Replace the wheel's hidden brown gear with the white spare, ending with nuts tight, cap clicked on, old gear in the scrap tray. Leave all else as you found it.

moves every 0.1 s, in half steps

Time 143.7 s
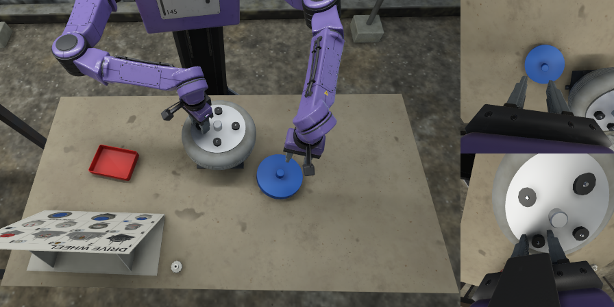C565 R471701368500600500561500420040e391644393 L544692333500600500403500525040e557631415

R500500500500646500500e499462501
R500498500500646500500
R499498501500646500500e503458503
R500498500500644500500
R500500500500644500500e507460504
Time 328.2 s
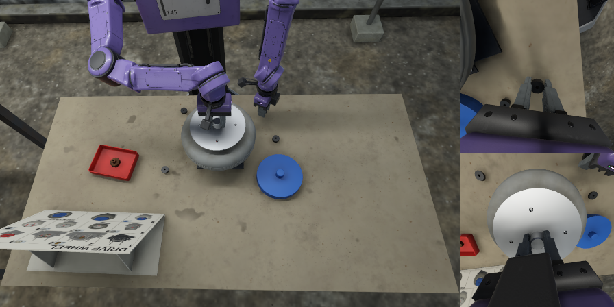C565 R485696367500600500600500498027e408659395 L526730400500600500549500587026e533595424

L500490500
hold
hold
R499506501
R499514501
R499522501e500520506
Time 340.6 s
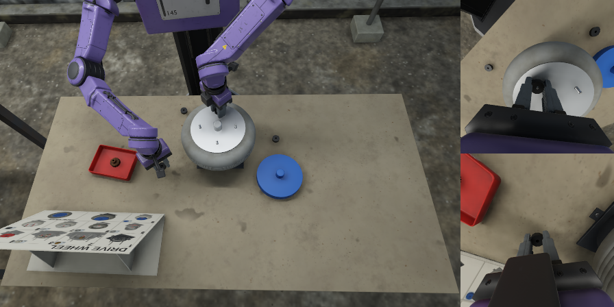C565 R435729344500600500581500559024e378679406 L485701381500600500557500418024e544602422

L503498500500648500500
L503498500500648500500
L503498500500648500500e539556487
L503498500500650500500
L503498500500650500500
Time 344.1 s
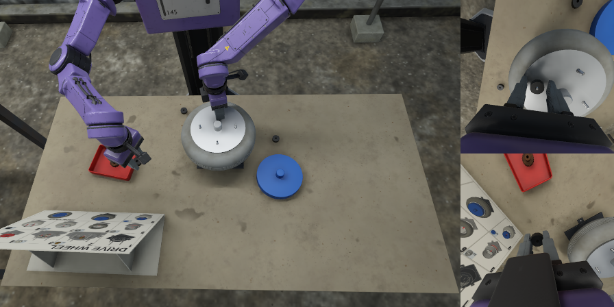C565 R426693333501600500542500591024e378660398 L485701381500600500522500402040e547605421

L500498500501350501500
L500498500500350500500e444450520
L500498500500352500500
L500500500500352500500
L500500500500352500500e433458523
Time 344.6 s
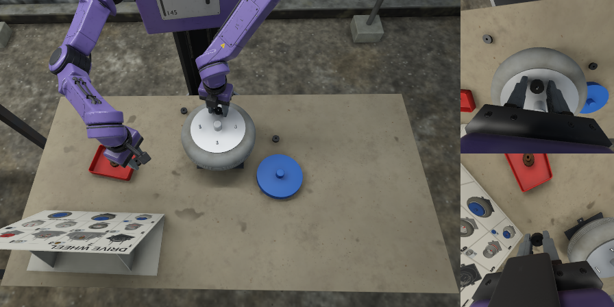C565 R426692333500600500542500591024e378660398 L485701381500600500598500480040e536595425

L501500499500350500500
L500498500500350500500
L500498500500350500500e429470528
L500498500500352500500
L500500500500352500500
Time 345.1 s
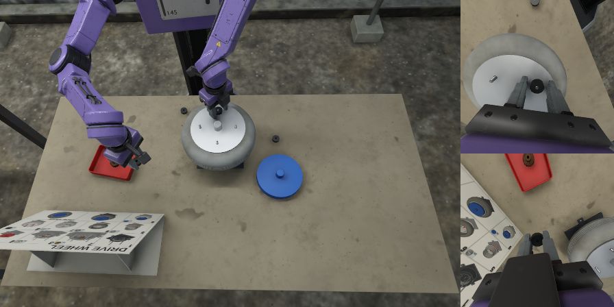C565 R426692333500600500542500591024e378660398 L485701381500600500566500575040e522588430

L501500499500352500500
L500500500500352500500e429488528
L500500500500366500460
L500500500500444500500
L501500499500534500500
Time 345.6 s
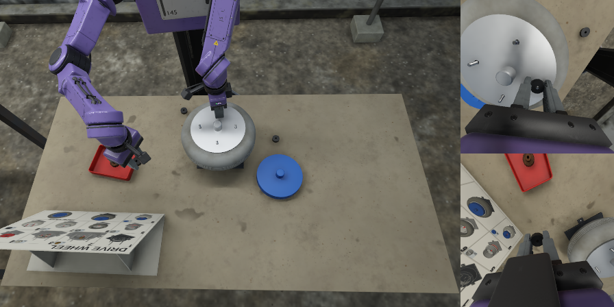C565 R426692333500600500542500591024e378660398 L485701381500600500479500598026e508586435

L500500500500606500500e553504480
L500500500500638500500
L500500500500648500500
L500500500500650500500e579520472
L500498500500650500500
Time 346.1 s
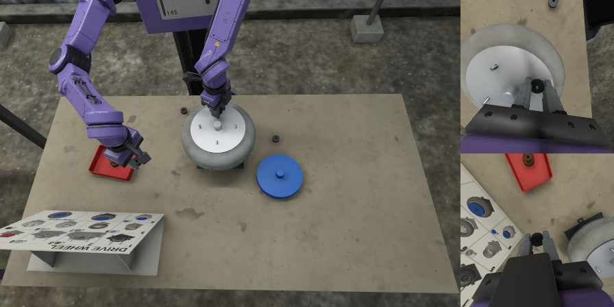C565 R426692333501600500542500591024e378660398 L485701381501600500560500580025e520588431

L501498501501648501500
L501498501501648501500
L501498501501648501500e578540470
L501498501501648501500
L501498501501648501500
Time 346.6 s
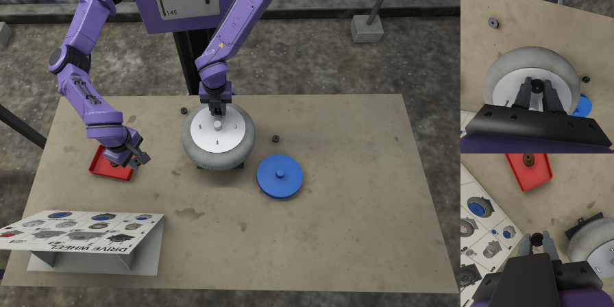C565 R426692333501600500542500591024e378660398 L485701381500600500599500488025e535594425

L501498501501648501500e567552477
L501498501500650500500
L501498501500650500500e560558481
L501498501500650500500
L503498500500648500500
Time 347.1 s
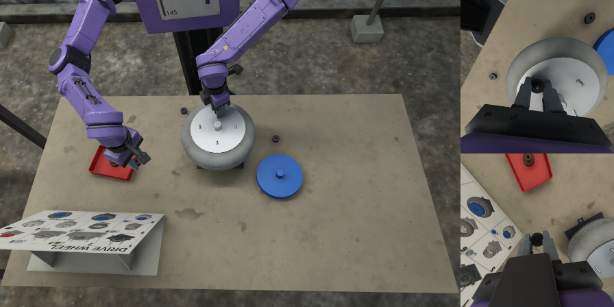C565 R426693333501600500542500591024e378660398 L485701381500600500539500408025e547605421

L503498500500648500500e545556486
L503498500501648501500
L503498500501650501500
L503498500500650500500e532554491
L503498500500650500500
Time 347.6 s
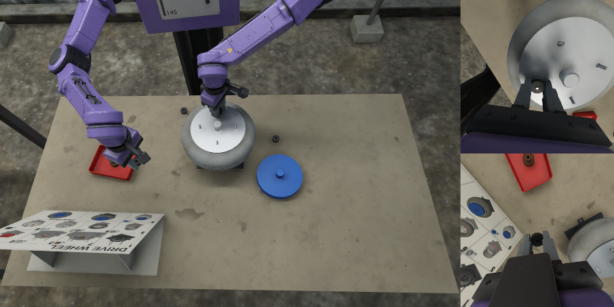C565 R426692333501600500542500591024e378660398 L485701381500600500440500420025e554616418

L503498500500648500500e525554493
L503498500500648500500
L503498500500650500500
L501498499500642500500e517546496
L501498499499604501500
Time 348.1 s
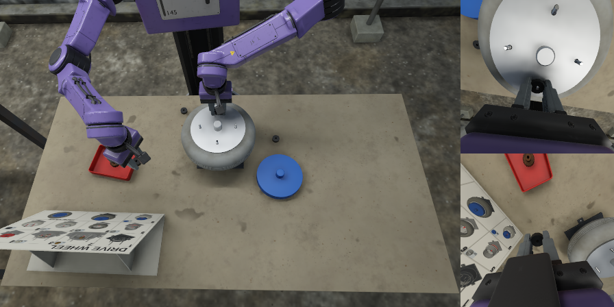C565 R426692333501600500542500591024e378660398 L485701381500600500400500500025e558626417

hold
L501498499500522500500
hold
hold
hold
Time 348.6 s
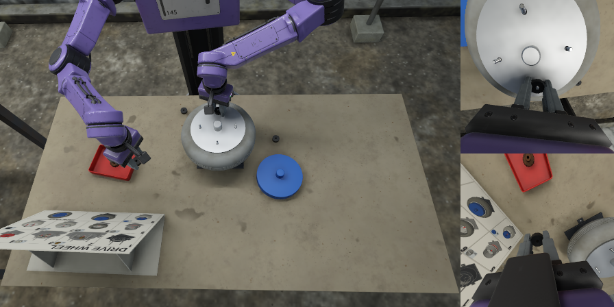C565 R426692333500600500542500591024e378660398 L485701381500600500406500535025e559629417

L501498499500452500514
L501498499500406500500e492470503
L500498500500368500500
L499500501500356500500
L499498501500352500500e481450507
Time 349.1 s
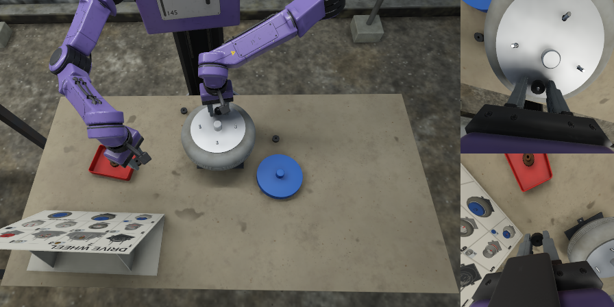C565 R426692333500600500542500591024e378660398 L486701381500600500401500487039e557623417

L499498501500350500500
L499498501500350500500e478452507
L500500503500350500500
L500500500500350500500
L500500500500350500500e468448512
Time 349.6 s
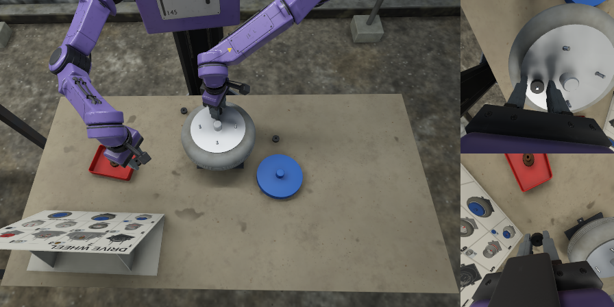C565 R426692333500600500542500591024e378660398 L485701381500600500471500404039e552612419

L500498500500352500500
L500498500500352500500
L501500501501352501500e456448516
L500500500500350500500
L500500500500350500500e450452520
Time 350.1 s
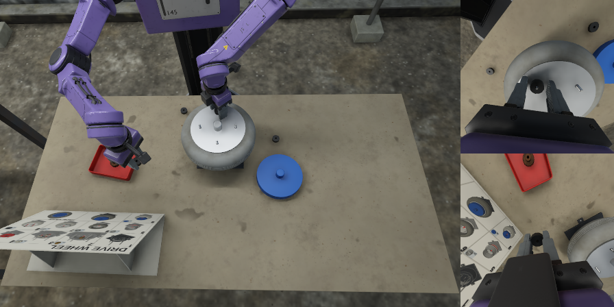C565 R426692333500600500542500591024e378660398 L485701381500600500568500426039e544601422

L500498500500350500500
L500498500500350500500
L500498500500352500500e435456525
L501498499500352500500
L500500500500352500500
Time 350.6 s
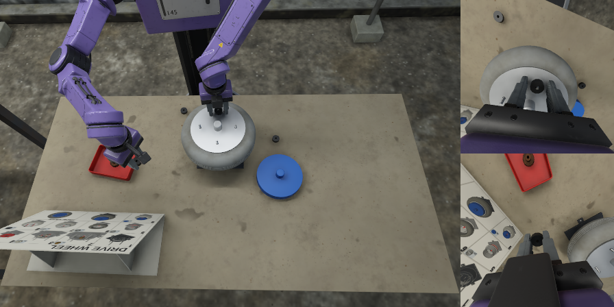C565 R426692333500600500542500591024e378660398 L485701381500600500598500522039e531592426

L501500499500350500500e431470526
L500500500500350500500
L500498500500352500500
L500498500500352500500
L500498500500352500500e429488528
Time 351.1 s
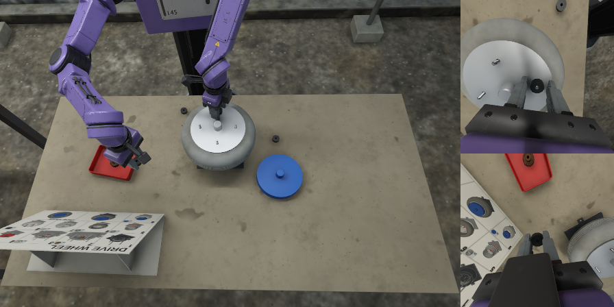C565 R426692333500600500542500591024e378660398 L485701381500600501540500592039e516587432

L500500500500366500461
L501500499500444500500
L501500499500534500500
L501500499499606499500e553506480
L500500500499638501500
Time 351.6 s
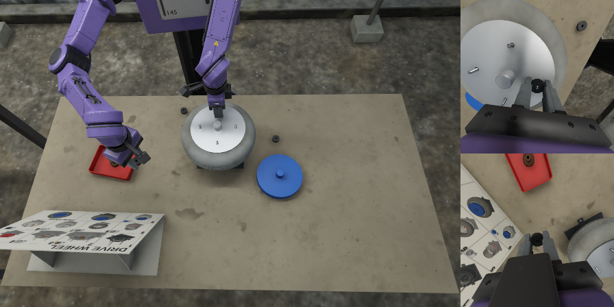C565 R426692333501600500542500591024e378660398 L485701381500600500503500600025e512586434

L500500500499648501500
L500500500500650500500
L500500500500648500500e578526470
L501500501501648501500
L501500501501648501500
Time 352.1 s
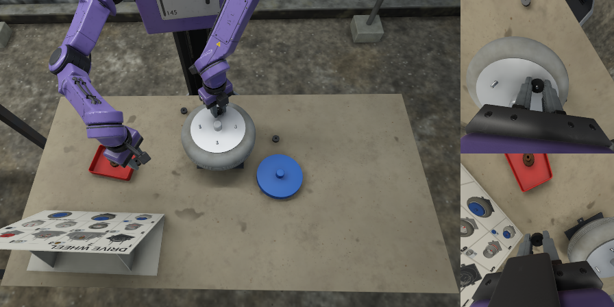C565 R426692333501600500542500591024e378660398 L485701381500600500587500548024e527590428

L501500501501650501500
L501500501501650501500e572546474
L501500501500648500500
L501500501500648500500e567554477
L501500501500648500500
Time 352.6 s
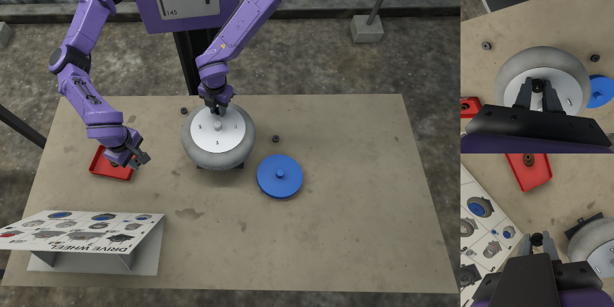C565 R426693333501600500542500591024e378660398 L485701381500600500586500449024e541598423

L501500501500650500500e558558480
L501500501500648500500
L503500500500648500500e547558483
L503500500500648500500
L503500500500650500500e538558488
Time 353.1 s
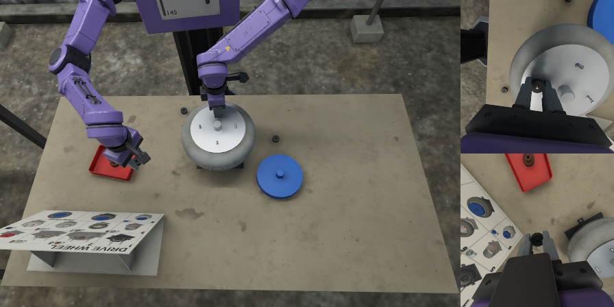C565 R426692333501600500542500591024e378660398 L485701381500600500510500400024e551610419

L503500500500650500500
L503500500500650500500e532556491
L503500500500650500500
L503500500500652500500e524554492
L503500500500652500500
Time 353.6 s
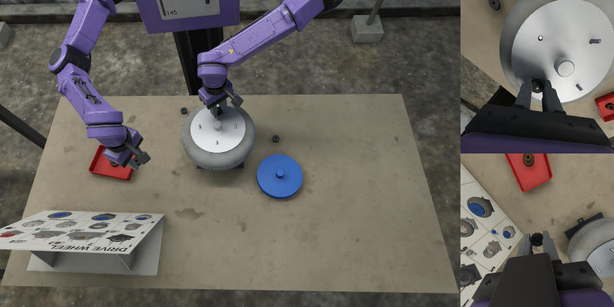C565 R426692333501600500542500591024e378660398 L485701381500600500414500449024e556620417

L503500500500654500500e517552493
L501500501500648500500
L502500504500608500500
L503500503500562500500
hold
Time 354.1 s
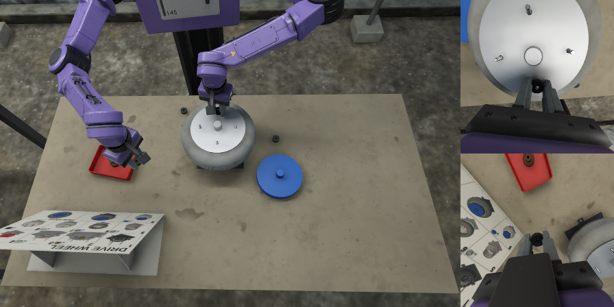C565 R426692333501600500542500591024e378660398 L485701381500600500405500532024e559628417

hold
hold
hold
L503500500500500500516
hold
hold
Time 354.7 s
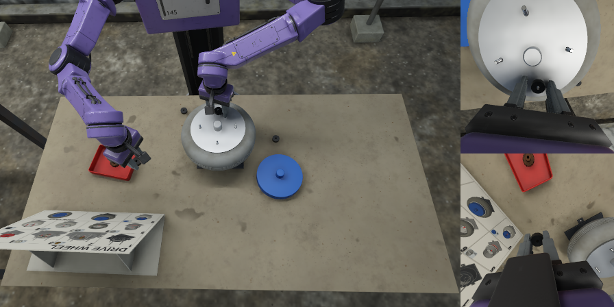C565 R426692333501600500542500591024e378660398 L485701381500600500406500535040e559628417

hold
R507500504500498500500 L497490503
R523500507 L499474501
R550500516500494500500 L508460500500496500500e506484508
R579498526500490500500 L521454497500490500500
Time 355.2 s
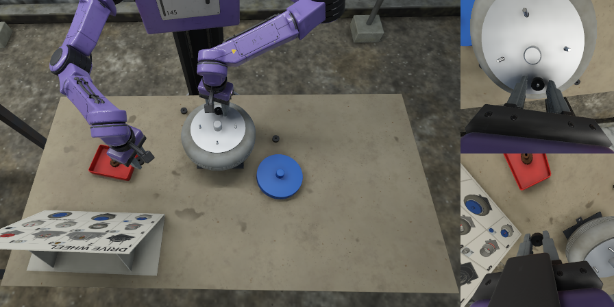C565 R428693333500600500541500591024e379659398 L485699381500600500406500535040e560627417

R605498536500488500500e553502486 L542462495500480500506
R621500542500486500500e563498484 L566478492500470500500
R631500546500486500500e574502486 L586492488500460500500
R634500545500484500500e577496489 L598502486500454500500
R637498545500484500500e589496491 L603506485500450500500
